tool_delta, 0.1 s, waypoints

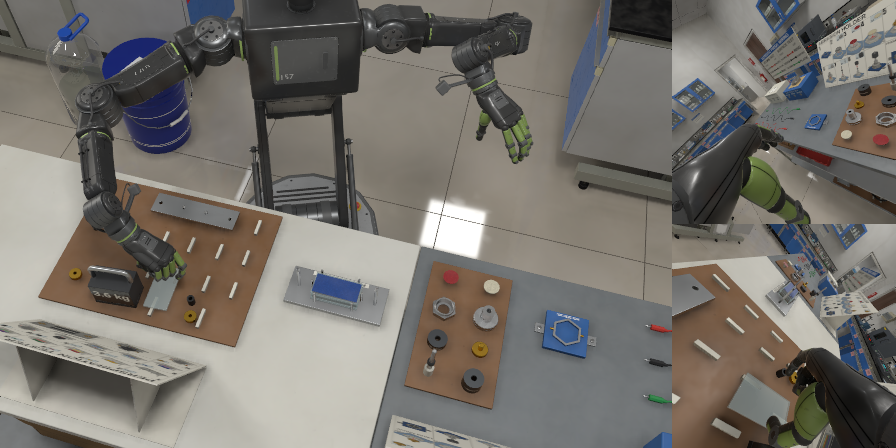R -382 1434 820, -3 99 -16, 96 -1 -26, 41, tips 15 8 118, 15 85 118, 6 43 74, -10 40 66, -21 39 59. L 398 1240 1054, 16 97 -20, -59 26 77, 96, tips 15 12 123, 21 -106 124, 4 -106 125, -13 -107 122, -28 -104 102. Base. Camera 1510, 1 83 56, 100 -2 0

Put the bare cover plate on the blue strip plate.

R501493515499499495501t500500500i500500500m500500499r500500500l500500499 L500500500500500500500 B500500500
